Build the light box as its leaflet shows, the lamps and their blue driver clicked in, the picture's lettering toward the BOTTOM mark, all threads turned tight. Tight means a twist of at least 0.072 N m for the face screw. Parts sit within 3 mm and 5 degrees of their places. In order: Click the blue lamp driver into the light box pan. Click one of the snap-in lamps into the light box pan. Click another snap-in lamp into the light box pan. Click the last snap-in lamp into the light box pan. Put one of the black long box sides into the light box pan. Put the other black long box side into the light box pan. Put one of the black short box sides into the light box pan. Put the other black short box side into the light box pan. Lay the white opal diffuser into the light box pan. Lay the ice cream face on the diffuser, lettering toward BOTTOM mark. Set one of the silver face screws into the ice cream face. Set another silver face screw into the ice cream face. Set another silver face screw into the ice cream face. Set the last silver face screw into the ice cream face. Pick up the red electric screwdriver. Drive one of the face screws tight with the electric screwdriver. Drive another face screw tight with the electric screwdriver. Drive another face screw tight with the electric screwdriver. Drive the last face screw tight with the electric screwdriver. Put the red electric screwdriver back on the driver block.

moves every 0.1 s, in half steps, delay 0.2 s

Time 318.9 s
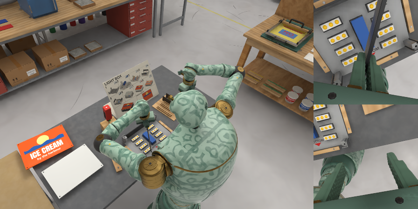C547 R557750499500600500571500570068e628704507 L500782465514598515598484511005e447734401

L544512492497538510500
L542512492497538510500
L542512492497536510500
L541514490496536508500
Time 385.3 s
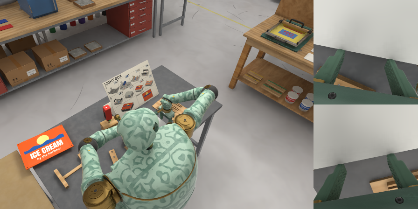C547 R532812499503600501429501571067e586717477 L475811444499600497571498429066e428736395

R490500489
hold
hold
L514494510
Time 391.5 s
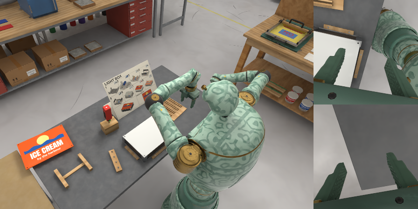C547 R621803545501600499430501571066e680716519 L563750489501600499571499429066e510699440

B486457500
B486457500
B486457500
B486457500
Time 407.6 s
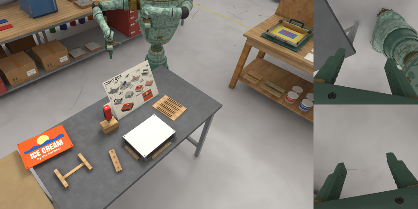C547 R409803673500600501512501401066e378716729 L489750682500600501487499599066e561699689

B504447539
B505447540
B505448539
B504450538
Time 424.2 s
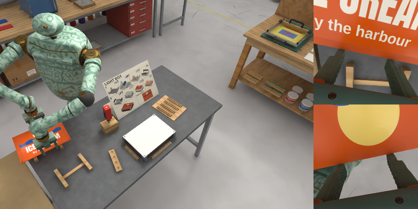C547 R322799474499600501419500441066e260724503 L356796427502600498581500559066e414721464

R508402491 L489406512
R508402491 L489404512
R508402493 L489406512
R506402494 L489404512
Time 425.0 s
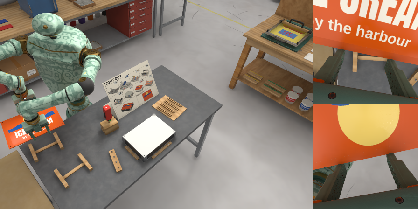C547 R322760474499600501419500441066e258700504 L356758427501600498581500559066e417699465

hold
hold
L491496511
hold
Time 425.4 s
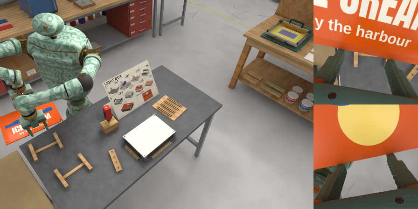C547 R322753474499600502419500442066e258695505 L355751427501600498581500558066e416695465

hold
hold
L491498511503496503500 B498502502
B493505508
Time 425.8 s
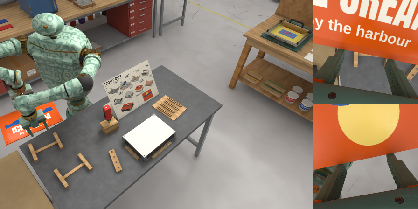C547 R322753474499600502419500442066e258695505 L356751427501600498581500558066e416695465

B487509515
L495494516 B481513522
B475518529
B469521535
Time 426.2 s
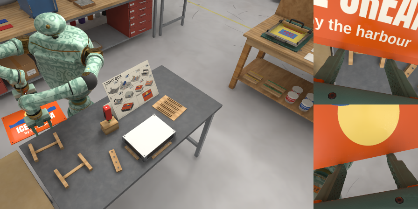C547 R328753476499600502421501439066e262695505 L363751430502600498579500561066e422695469

B464524540
B461527545
B457529549
B455529550
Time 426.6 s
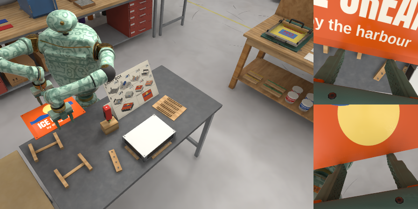C547 R351753484499600502428501431066e280695506 L391751443502600498572500569066e443695486

B454531552
B454531552
B455530551
R507496496497498497500 B456529550
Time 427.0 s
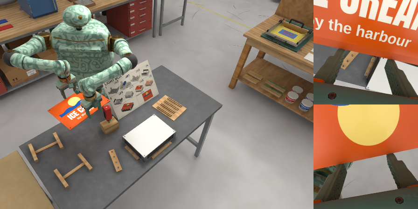C547 R381753501499600502439500421066e307695511 L426751465502600498561500579066e471695515

B459527546
R507496496 B462525542
B467523537
B473519531
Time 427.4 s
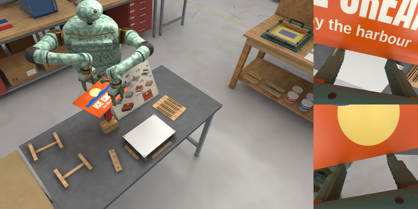C547 R408753522498600502452500412066e337695522 L459751494502600498548500588066e497695555

B479515524
B484511518
B491507511
hold
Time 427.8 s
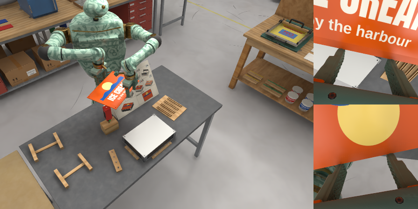C547 R420753533498600501458500409066e348695528 L472751509502600499542500591066e506695570

hold
hold
hold
hold
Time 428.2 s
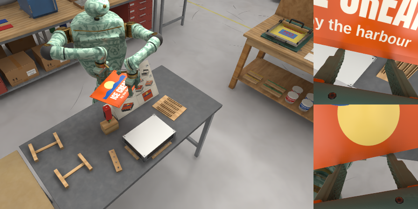C547 R422753535498600502460501409066e351695529 L474751511502600499541500591066e508695575

hold
hold
hold
hold
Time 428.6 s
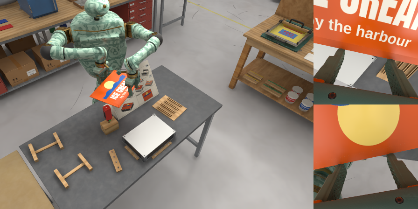C547 R422753535498600501460500409066e351695529 L474751511502600499541500591066e508695575

hold
B497502503
B492505508
B487510515
B481514522
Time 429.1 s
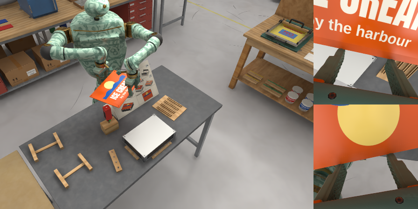C547 R422753535498600502460501408066e351695530 L475751511502600499540500592066e508695576

B474518529
B469521534
B464524539
B460527544
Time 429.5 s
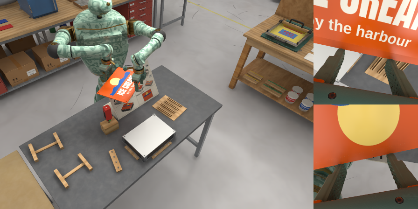C547 R432753545498600502466501406066e361695536 L485751525502600499535500594066e515695591

B457528547
B455530550
B454530550
B454531550
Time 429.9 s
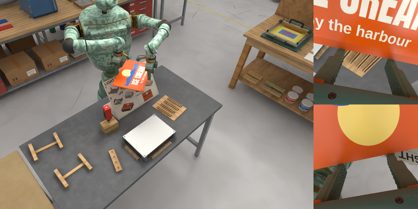C547 R450753572497600501479501402066e385695555 L507751560502600499521500598066e527695635

B454530550
B456529548
B458528545
B463526541
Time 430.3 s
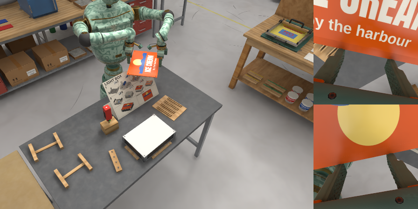C547 R464753599497600501492501400066e399695570 L521751594502600500508500600066e532695665

B467523537
B472519531
B477515525
B483512519
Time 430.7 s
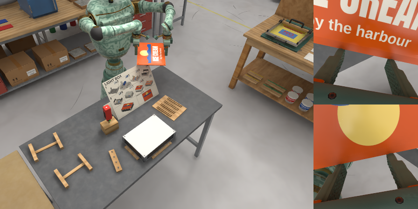C547 R474753628497600500506500400066e415695592 L532751631503600500494500600066e532695706

B490507511
B496503504
B499504499
B500508494
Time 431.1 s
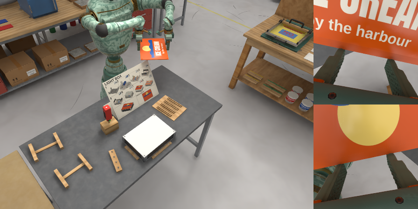C547 R477753639497600500510500401066e418695598 L534750644503600500490501599066e531695716

B501513489
B501518485
B501523482
B501528478
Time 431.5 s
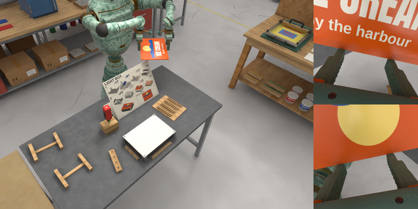C547 R477753639497600500509501400066e418695600 L535750644503600500491500600066e534695716

B501533474
B501538471
B501542468
B501546465
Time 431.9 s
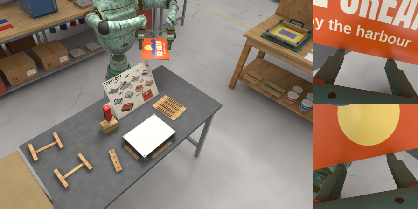C547 R481753643497600501503501400066e420695608 L539751644503600500498500600066e542695716

B501549462
B502552459
B502555457
B502558456
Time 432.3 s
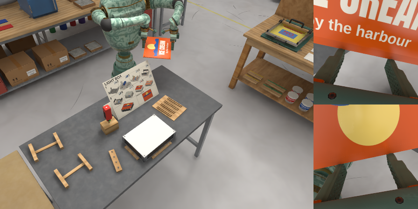C547 R488753649498600501492501400066e423695621 L545751645503600500508500600066e556695716

B503560455
L486498503 B503561453
B503561453
B503562452
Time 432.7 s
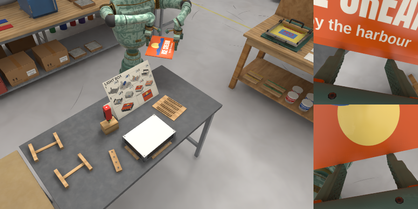C547 R497753656498600501480500402066e429695636 L553750644503600499521500598066e573695713

B502561453
B502561453
B503561453
B503558455
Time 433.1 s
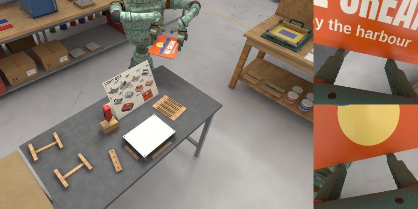C547 R509753662498600501465500407066e440695655 L563751641502600499536500593066e595695706

B502556457
B502555458
B502551460
B501548462
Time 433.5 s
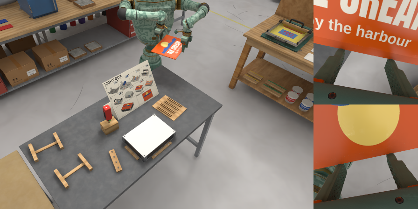C547 R519753665498600502454500411066e448695664 L570751638502600499546500589066e607695700

B501545465
B501541469
B501537472
B501532476
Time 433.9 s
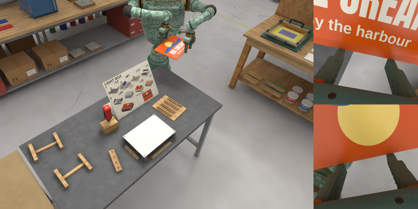C547 R528753668498600502444500417066e457695675 L576751635502600498556500583066e620695692

B501527479
B500522483
B500517487
B500512491
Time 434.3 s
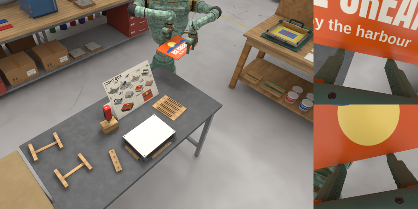C547 R535753668498600502438500421066e465695681 L580751632502600498562500578066e628695686

B500506495
hold
hold
hold
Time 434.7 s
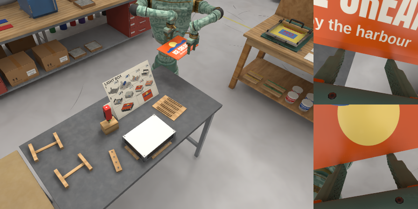C547 R537753668498600502436500423066e467695683 L581751631502600498564500577066e631695683

hold
hold
hold
hold
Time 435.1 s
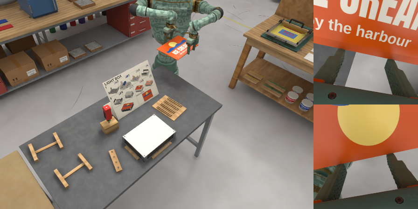C547 R537753669498600502436500423066e467695683 L581751631502600498564500577066e631695683

B500501499
B500505496
B500510492
B500516488
B500521484
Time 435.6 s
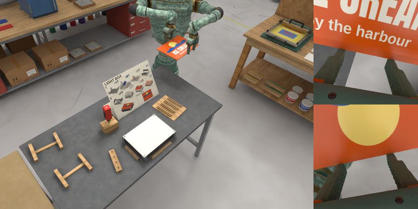C547 R537753669498600502435500424066e468695684 L581751631502600498565500576066e632695682

B500527480
B501532476
B501537472
B501540469
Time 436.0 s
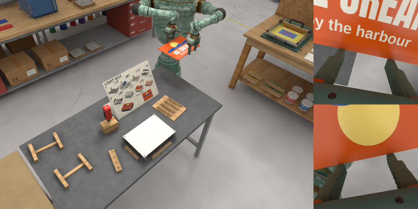C547 R541753669499600502432500427066e473695687 L583751629502600498568500573066e636695679

B501545465
B502549463
B502552461
B502555458
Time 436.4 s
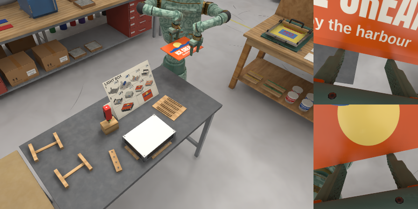C547 R549753669499600502426500433066e482695693 L587751626502600498574500567066e644695670

B502557456
B502559455
B502561453
B502562453
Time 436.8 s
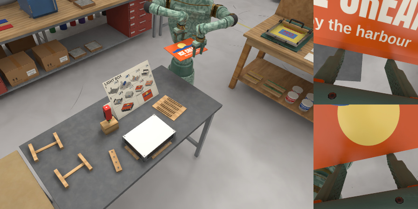C547 R560753667499600502418500443066e497695699 L593751620501600498582500557066e654695657

B503562453
B503562453
B502561453
B502560454
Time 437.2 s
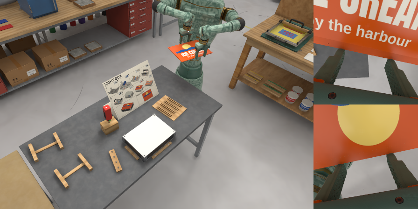C547 R572753664499600502411500455066e513695704 L598751612501600498589500545066e664695641

B502558455
B502557457
B502554459
B502551461
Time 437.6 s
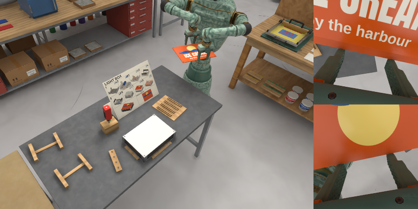C547 R583753659499600502406500467066e530695707 L602751605501600498594500533066e671695624

B501547464
B501544467
B501539470
B501535473
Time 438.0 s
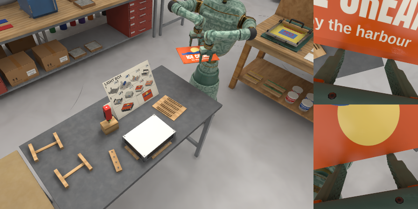C547 R592753654500600503402500478066e545695708 L604751597500600498598500522066e675695609

B501529478
B500525481
B500519485
B500514489
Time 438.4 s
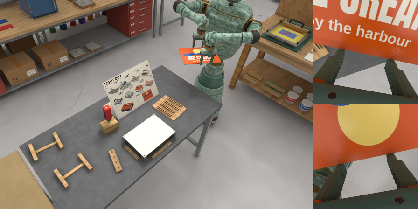C547 R597753650500600503401500486066e555695707 L605751592500600498599500514066e677695598

B500508494
hold
hold
hold
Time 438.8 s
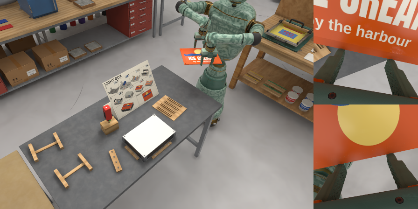C547 R600753648500600503401500490066e560695707 L605751590500600498599500510066e677695593

hold
hold
B500502499
B500506495
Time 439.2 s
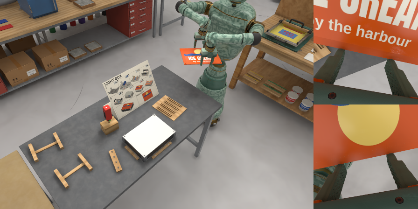C547 R600753648500600503401500490066e560695707 L605751591500600497599500510066e677695593

B500511491
B500516487
B501522483
B501528479
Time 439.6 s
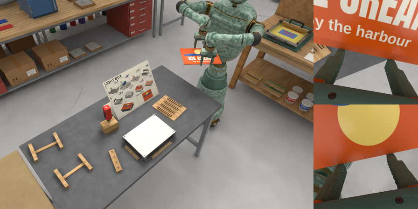C547 R600753647500600502400500491066e561695707 L605751590500600497600500509066e677695592

B501532475
B501536471
B501541468
B502546465
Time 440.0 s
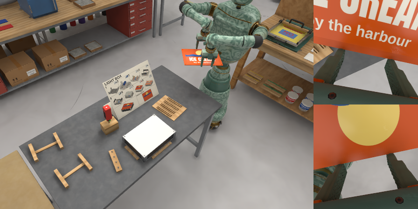C547 R604753644500600503400500497066e569695705 L605751586500600497600500503066e678695583

B502549462
B502552460
B503555457
B503558455
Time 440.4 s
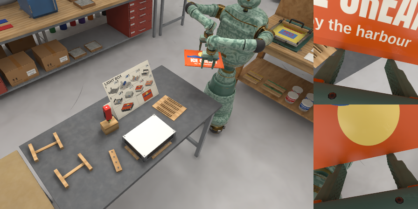C547 R610753637501600502400500507066e581695702 L605751580500600497600500493066e677695570

B503560453
B503561453
B503562452
B503563451
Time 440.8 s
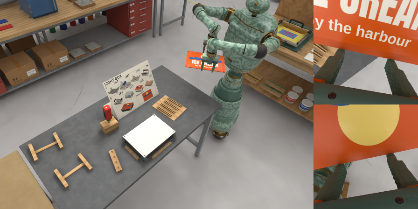C547 R616753628501600502402500520066e596695696 L604751572499600497598500480066e674695553

B504563451
B504562451
B503562452
B503561453
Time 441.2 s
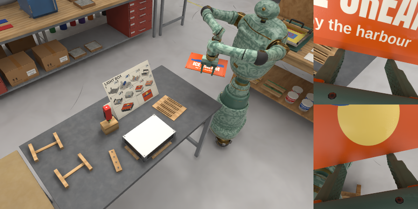C547 R622753617501600502406500534066e611695688 L602751563499600498594500466066e668695534

B503558455
B502556456
B502553459
B502550461
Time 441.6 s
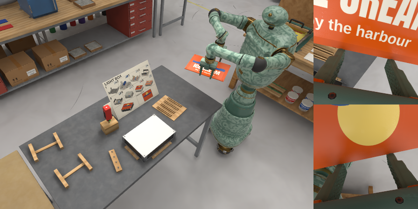C547 R626753606501600502412500547066e625695677 L598751555499600498588500453066e659695517

B502546464
B502543467
B502538471
B501533474
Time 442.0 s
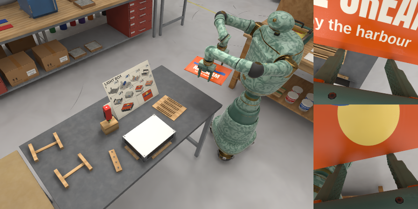C547 R627753596502600502418500557066e635695667 L594751549498600498582500443066e651695504

B501528478
B501524481
B500519485
B500513490
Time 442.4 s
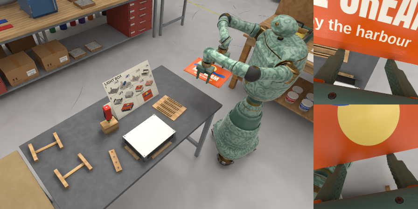C547 R628753590502600502422500563066e641695660 L591751545498600498578500437066e644695496

B500507495
hold
hold
hold
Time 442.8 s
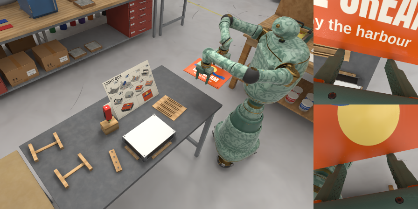C547 R628753587502600502424500565066e644695656 L590751543498600498576500434066e641695493

hold
hold
B500502498
B500507495
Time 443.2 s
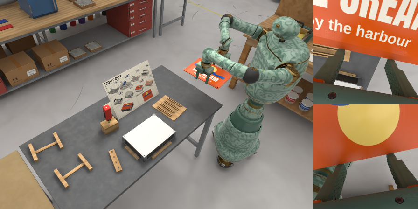C547 R628753587502600502424500565066e644695656 L590751544498600498575500434066e641695493

B500512491
B501518486
B501523482
B501529478
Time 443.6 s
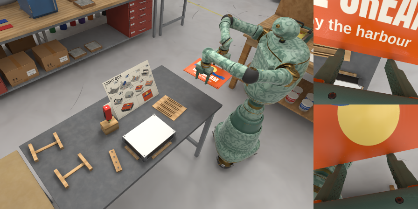C547 R628753586502600502425500567066e645695655 L590751543498600498575500433066e640695492

B501534474
B502539470
B502543467
B502547464
